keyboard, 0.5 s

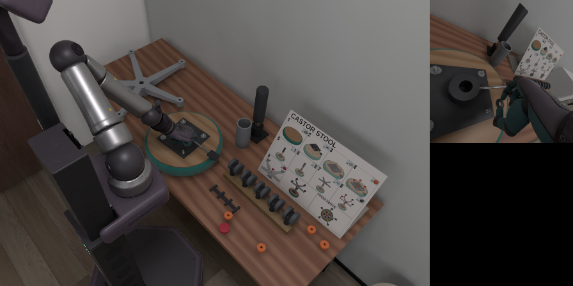R -114 1180 961, 0 100 0, 99 0 16, 8, tips 18 30 107, 19 63 109, 7 45 63, -10 43 56, -22 42 51. Base. Camera 1307, 1 77 64, 100 -1 0

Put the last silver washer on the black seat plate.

> a3 f19 e2 x8
